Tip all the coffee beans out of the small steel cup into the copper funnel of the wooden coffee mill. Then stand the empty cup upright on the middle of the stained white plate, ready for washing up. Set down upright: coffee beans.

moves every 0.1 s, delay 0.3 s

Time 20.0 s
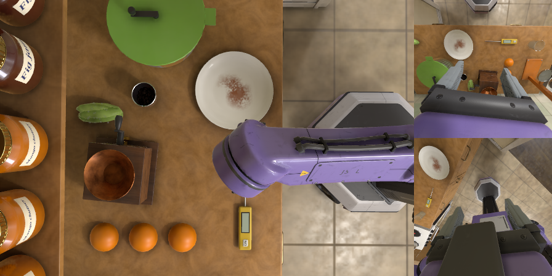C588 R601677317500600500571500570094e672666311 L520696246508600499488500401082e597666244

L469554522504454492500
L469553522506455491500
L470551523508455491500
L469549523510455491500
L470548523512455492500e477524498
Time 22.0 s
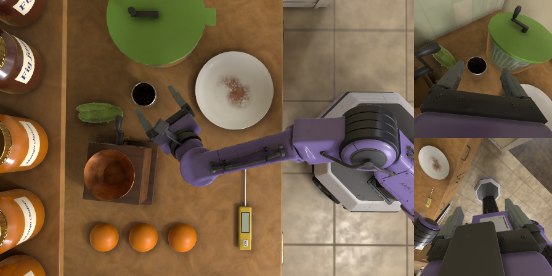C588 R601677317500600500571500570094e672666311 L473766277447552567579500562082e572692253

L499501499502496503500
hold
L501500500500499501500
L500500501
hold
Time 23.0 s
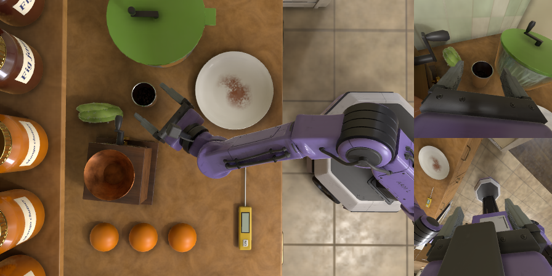C588 R601677317500600500571500570094e673666311 L470769278429538560565500576082e572693254

L480533517e478531490
L482528516501500500500e481529490
L484521514e485524490
L487516511e489520493
L491510507500500500500
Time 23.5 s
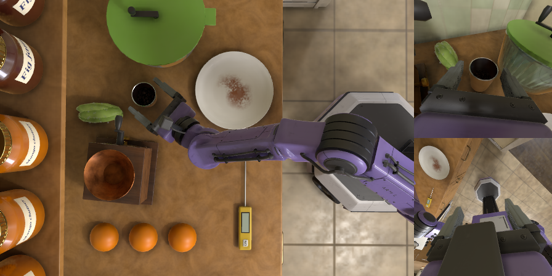C588 R601677317500600500571500570094e672666311 L464780283430538560565500576082e565701251

hold
L499502502
L500500501500500500460
L500499500500500500460
L500499500500500500460
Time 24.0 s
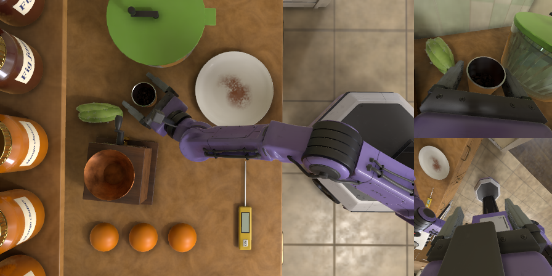C588 R601677317500600500571500570094e672666311 L460786287430537560565500576082e561708248

L500499500500500500490
L500499500500500500490
L500499500500500500490
hold
hold
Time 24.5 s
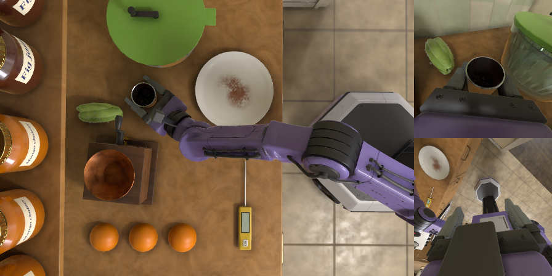C588 R601677317500600500571500570094e673666311 L460786287430537560565500576061e561708248

L501500500
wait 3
L500490500
L500478500
L500458500500498500500
L500442500500496500500e518460501
L500428499501492499500e525453502
L499422497503489498500e529452501
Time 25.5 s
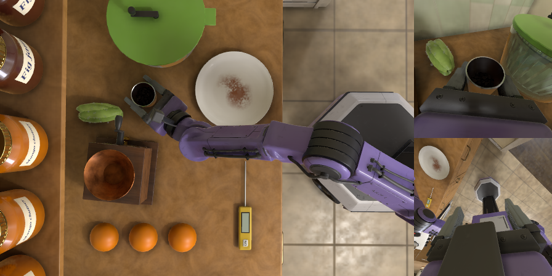C588 R601678317500600500571500570094e673666311 L460783287430537560565500576061e561707248

L497424493508483494500
L495431488514479491500
L493441484520476488500
L492451479523476488500
L490459474525476488500
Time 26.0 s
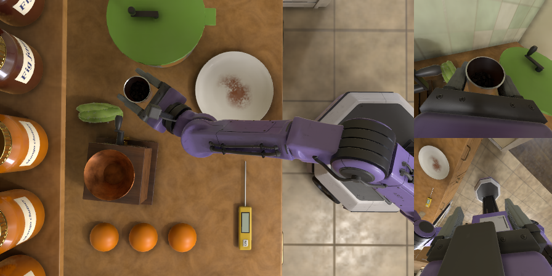C588 R601677317500600500571500570094e672666311 L460757286424537553556496583061e570689248

L488467470526477488500
L486474464527478488500
L484480459528479489500e495493472
L481485453528481489500e491496467
L481491450527483490500e489500464
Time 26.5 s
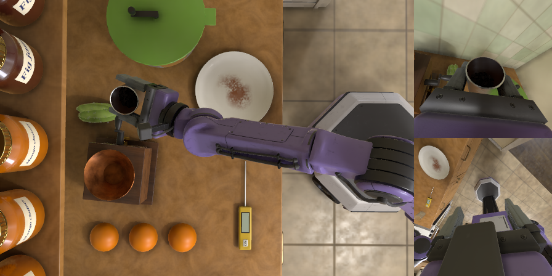C588 R601677317500600500571500570094e672666311 L456738278415537538524462589061e575678240

L483495455523487492500e488502463
L486498464517491495500
L492499478511495497500
hold
L499499497
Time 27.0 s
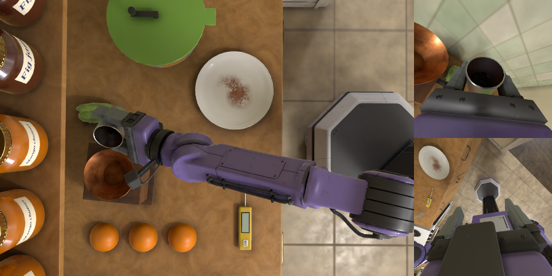C588 R601677317500600500571500570094e672666311 L449732260412538530494430571061e572677227

hold
hold
hold
hold
L500500499505497498500
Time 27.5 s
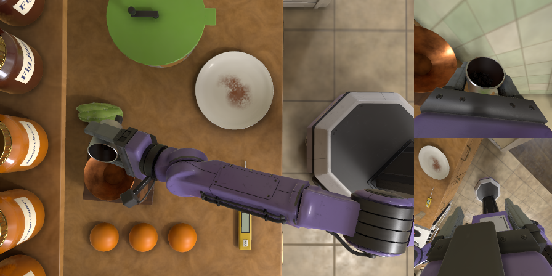C588 R601677317500600500571500570094e672666311 L447732254412537530490424564061e570677221

L499500497511495496500
L497501495520491493500
L496502492526489491500e495504488
L495502491530488491500e495505488
L495502490530488491500e496505489
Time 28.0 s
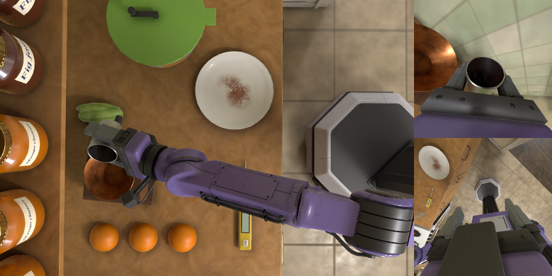C588 R601677317500600500571500570094e672666311 L446732254412537529487421560061e570678220

L496501491528488492500
L497500493525489492500
L497500494524490493500
L497500494523491494500e497503494
L497500494522491494500e498502496
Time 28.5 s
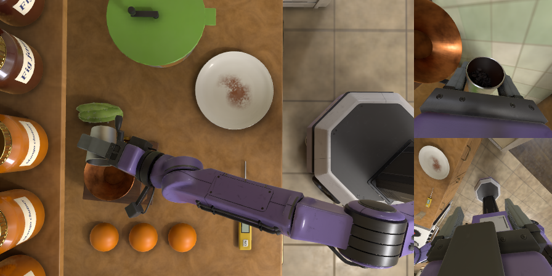C588 R601677317500600500571500570094e672666311 L444733251412537530469408524061e568679216

L497500493522491494500e498502496
L498500493522492495500e498502494
L498500493523492495500
L499500492523492495500
L499501492523492494500
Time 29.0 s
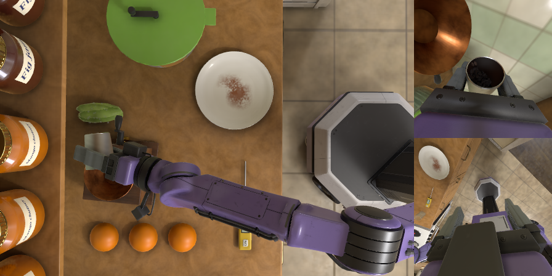C588 R601677317500600500571500570094e672666311 L443733248412536529459409490061e567681213

L499501491522492494500
L499501491522492494500
L500502491522492494500
L501502492522492494500
L501503493521493495500
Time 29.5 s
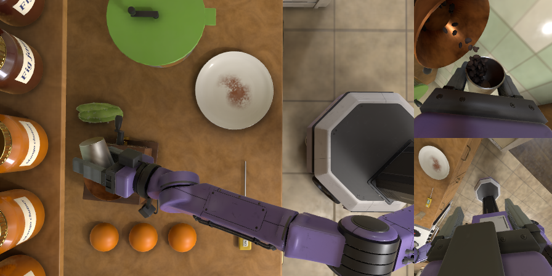C588 R601677317500600500571500570094e672666311 L442734245411534530456421458061e566682209

L501502494518494496500
L500502496512496497500
hold
L500500499
hold
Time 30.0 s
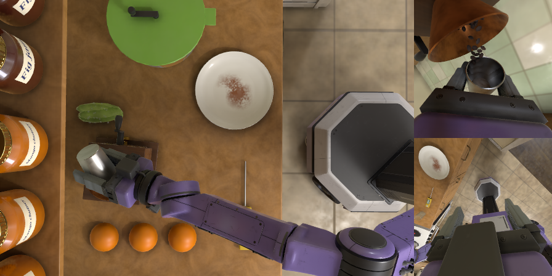C588 R601677317500600500571500570094e672666311 L442735242410532531456441433061e565684203

hold
hold
hold
L505498502496502501500
L511497505492506503500
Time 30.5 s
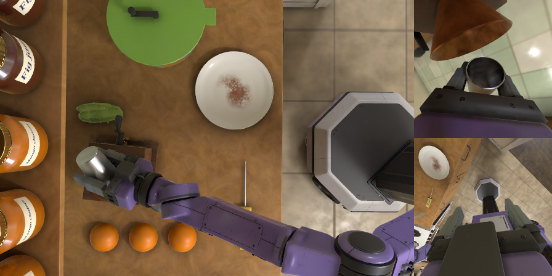C588 R601677317500600500571500570094e672666311 L442735241410532531456445429061e565684202

L521495509484511506500
L530494513477516508500
L536494518472521511500
L540496521469523513500
L542498524468525515500
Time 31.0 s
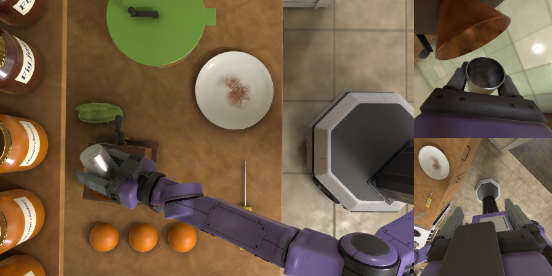C588 R601678317500600500571500570094e672666311 L445734242411532533454439435061e567682201

L543500526467525516500
L543503527468526517500e520480511
L544505528468526518500e521476530
L544507530469526519500e520476540
L544510531469526520500e519479540
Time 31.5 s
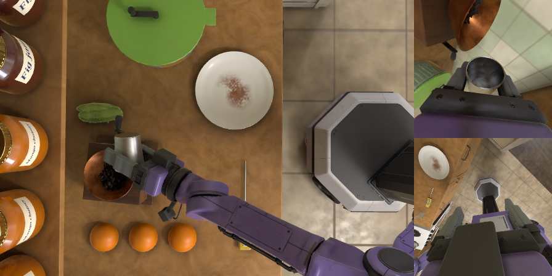C588 R601677317500600500571500570094e672666311 L460733250417532546455413481061e574676197

L544512531470526521500e516485536
L543514530472526522500e514489532
L543516530473526523500
L542518531473526524500
L542520532474526526500e508497531
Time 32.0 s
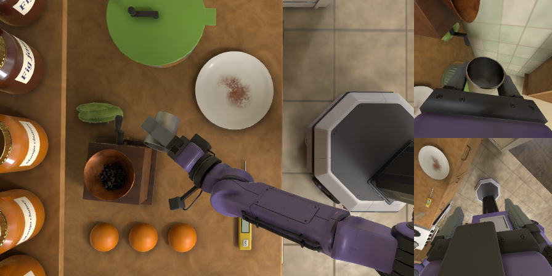C588 R601677318500600500571500570094e672666311 L477736261427534559483407532061e582667210

L542521532475526526500e506499533
L541524532476526527500e504502533
L540527531477526527500e502505533
L539531530478526528500e497509528
L538535529479527528500e493512528
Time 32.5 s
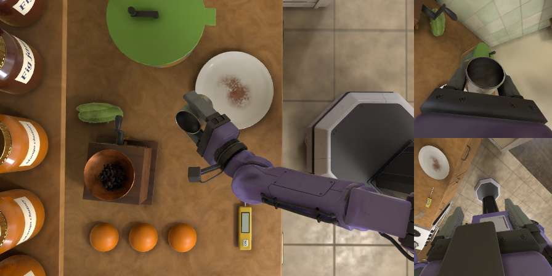C588 R601677317500600500571500570094e672666311 L494743273438535571529427562061e587665223

L536539529481527529500e489517530
L534545527482526529500e485522534
L529551523485523527500e480528533
L524555518488519522500e476533530
L516552512492513515500e473533518
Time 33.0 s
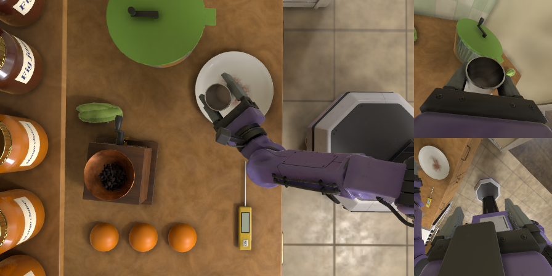C588 R601677317500600500571500570094e672666311 L509755285452536580573467559061e586668235

L509546506e471529502
L504536502e474523495
L501528500
L501520499
L501514500e489510494
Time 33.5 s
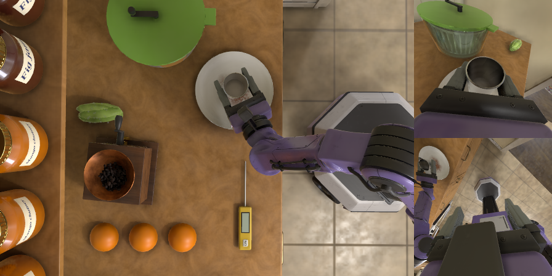C588 R601677318500600500571500570094e672666311 L518775293462537585591498542061e576680245

L501508500e493505494
L500504500
hold
hold
hold
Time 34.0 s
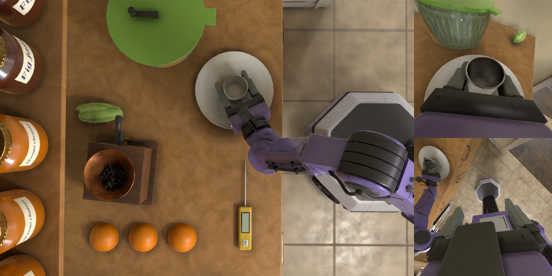C588 R601677318500600500571500570094e672666311 L519784293462537585591499541061e570685243

hold
R500500500 L500501500500500500533
hold
hold
hold
L502497497
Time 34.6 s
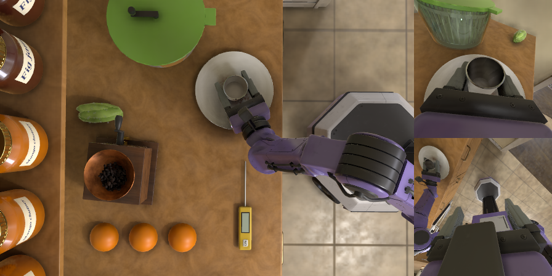C588 R601677317500600500571500570094e672666311 L519784293462537585591499541071e570686242

L504492492
L506485487
L508477482
L510468479e520472486
L511457477e529465485
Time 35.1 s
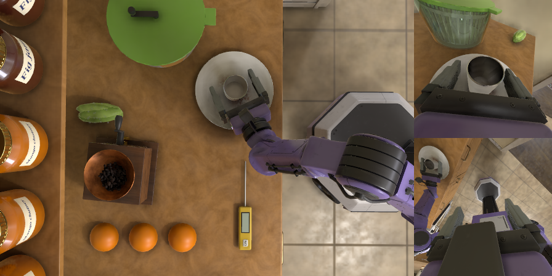C588 R601677317500600500571500570094e672666311 L519783291462537585591499541094e570685242

L511449478e538461484
L510444480e543461484
L508448484e542467486
L506457488e536475489
L503471493
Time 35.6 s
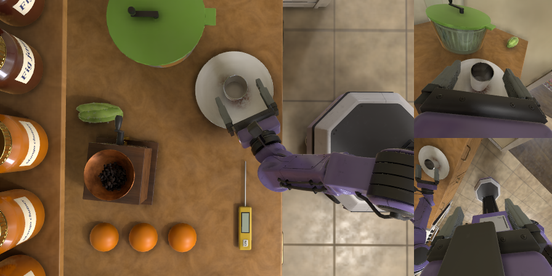C588 R601677317500600500571500570094e672666311 L523768283462537585591500541094e578674236

hold
L500493499
hold
hold
hold
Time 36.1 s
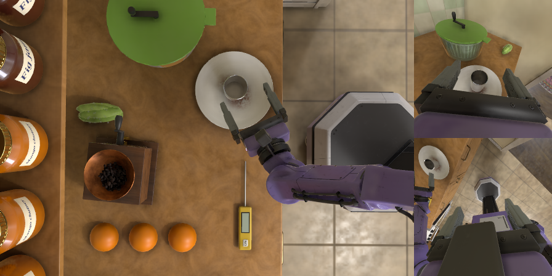C588 R601677317500600500571500570094e672666311 L525755279462537585591499541094e591664232

hold
hold
hold
hold
hold
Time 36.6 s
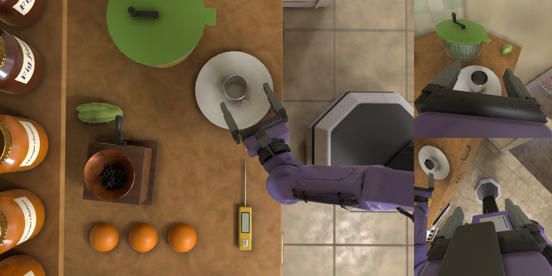C588 R601677317500600500571500570094e672666311 L525754279462537585591499541094e592664232

hold
hold
hold
hold
hold
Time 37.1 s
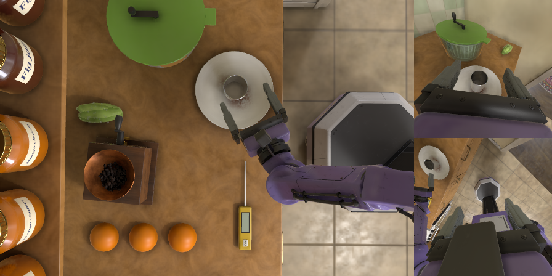C588 R601677317500600500571500570094e672666311 L525754279462537585591499541094e592664232

done
